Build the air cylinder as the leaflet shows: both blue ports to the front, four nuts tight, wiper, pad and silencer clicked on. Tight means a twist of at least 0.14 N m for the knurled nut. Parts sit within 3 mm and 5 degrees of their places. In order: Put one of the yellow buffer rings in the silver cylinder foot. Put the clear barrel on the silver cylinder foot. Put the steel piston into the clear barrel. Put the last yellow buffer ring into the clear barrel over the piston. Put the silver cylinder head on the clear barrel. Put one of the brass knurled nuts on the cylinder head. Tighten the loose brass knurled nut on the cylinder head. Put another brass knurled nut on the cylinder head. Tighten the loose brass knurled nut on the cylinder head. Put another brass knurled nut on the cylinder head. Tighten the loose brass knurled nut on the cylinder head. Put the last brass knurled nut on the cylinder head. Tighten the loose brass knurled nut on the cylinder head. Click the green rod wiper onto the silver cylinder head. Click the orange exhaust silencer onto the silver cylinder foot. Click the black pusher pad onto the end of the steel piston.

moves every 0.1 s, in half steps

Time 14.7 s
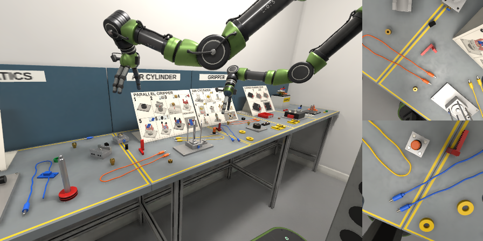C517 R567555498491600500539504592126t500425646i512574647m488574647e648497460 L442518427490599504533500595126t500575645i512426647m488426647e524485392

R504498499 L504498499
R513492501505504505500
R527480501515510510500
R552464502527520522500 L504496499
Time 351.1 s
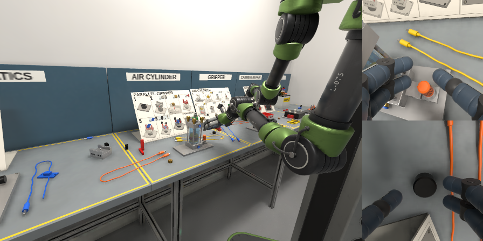C517 R637584590500600500533500406044t500469646i512530647m488530647e624531488 L535572458427558537564537567021t500520646i512481647m488481647e581547342

R492536494498498501500
R490550492
R495546495
R499532496
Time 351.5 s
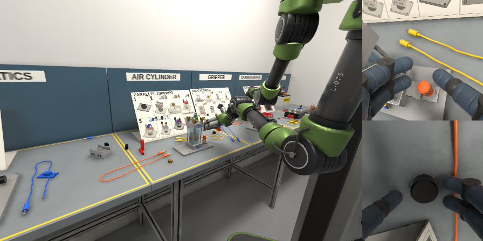C517 R635590589500600499534499406044t500469646i512530647m488530647e624531488 L535572458427558537564537567021t500520646i512481647m488481647e581547342

R501516498
hold
hold
hold
Rt500505500i500495500m500495500
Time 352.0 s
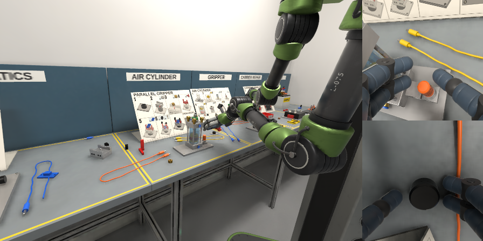C517 R635592589500600499534499406044t500469646i512530647m488530647e624531488 L535572458427558537564537567021t500520646i512481647m488481647e581547342

Rt500513500i500487500m500487500
Rt500510500i500491500m500491500
Rt500505499i500496499m500496499
Rt500509497i500493498m500493498
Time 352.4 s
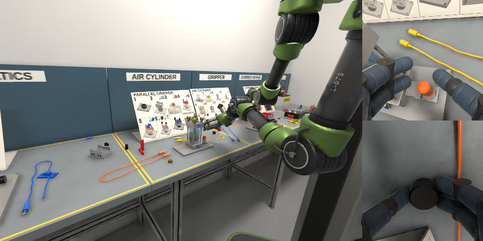C517 R635592589500600499534499406027t500478646i512522647m488521647e624531488 L535572458427558537564537567021t500520646i512481647m488481647e581547342

Rt500513494i500489496m500490496
Rt500512496m500490497
Rt500512496i500489497m500489497
R501492498t500511497
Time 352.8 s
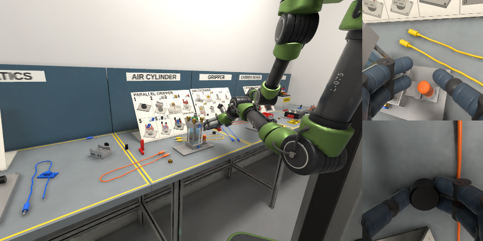C517 R635592589500600499534499406023t500480644i512521646m488520646e624531488 L535572458427558537564537567021t500520646i512481647m488481647e581547342

R501478498
R501462498m500490497
R501452498
R501450498
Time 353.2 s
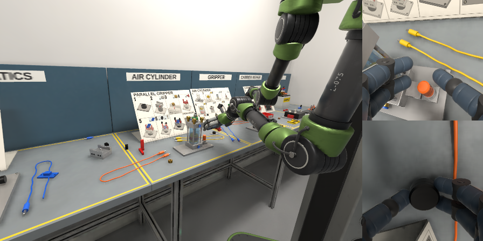C517 R635588589500600499534499406023t500480645i512520647m488520646e624532488 L535572458427558537564537567021t500520646i512481647m488481647e581547342

R499462498
hold
hold
hold
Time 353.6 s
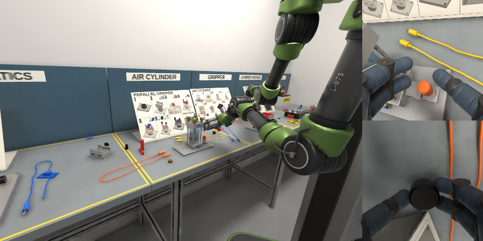C517 R635584589500600499534499406023t500480645i512520647m488520646e624531488 L535572458427558537564537567021t500520646i512481647m488481647e581547342

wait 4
R501496496
hold
hold
R501498498
hold
hold
hold
R501482481502494499500 L516484491502498493500
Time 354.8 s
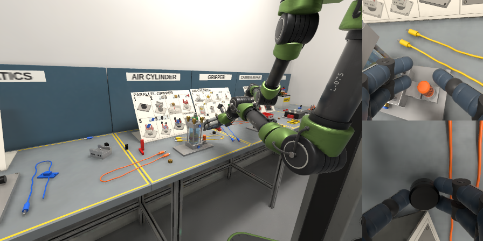C517 R635584589500600499534499406023t500480645i512520647m488520646e624532488 L535572458427558537564537567021t500520646i512481647m488481647e581547342

R496464462502488499500 L535468484503494487500
R482446434500482500500 L566456482504492478500
R466436414500478500500 L583450477505490474500
R447436398498476501500 L561452452506488467500
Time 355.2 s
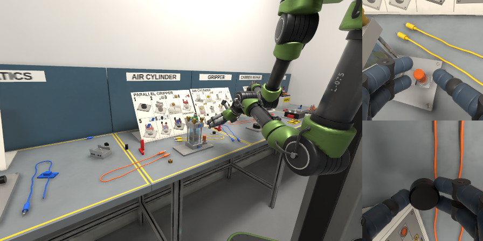C517 R633577581500600500541500409023t500480645i512520647m488520646e623536481 L543566456432564536565530570021t500520646i512481647m488481647e582547341

R431440393498476501500 L522454421507486465500
R420446389498478501500 L474464397506486469500
R411452390498478501500 L440472388506490478500
R408456391498478501500 L419478387505492486500
